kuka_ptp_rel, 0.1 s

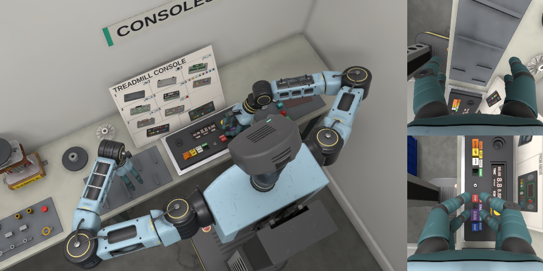R joints 78 63 -97 130 89 -52 61, 348 -83 124, -1 52 -85, 100 2 0, 12, tips 19 -14 131, 19 14 131, -19 15 131, -19 -16 131. L joints 69 87 -79 125 -97 83 55, 367 343 130, 0 0 -100, 96 28 0, 112, tips 19 66 131, 19 -66 131, -19 -66 131, -19 66 131. Torso joints 676. Base. Camera -118 263 1435, 34 -17 -92, -45 -89 0

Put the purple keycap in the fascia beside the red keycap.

R: PTP_REL {A1 -1.12, A2 -0.52, A3 -0.55, A4 -0.87, A5 -1.19, A6 0.95, A7 -0.13}
R: GRIP(12.1)
